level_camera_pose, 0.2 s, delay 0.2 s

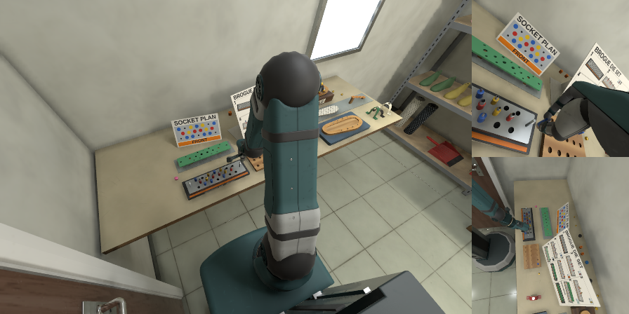R 27 705 550, 0 100 3, -17 -3 99, 1, tips 15 35 124, 16 57 126, 7 44 64. Base. Head -23 52. Camera 1621, 0 79 62, 100 0 0
R507676387500600503483497599001t500500500i500500500m500500500 B500500500 E500500

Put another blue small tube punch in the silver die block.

R493686379499600502471498596000t501507498i501493497m500501498 E501500
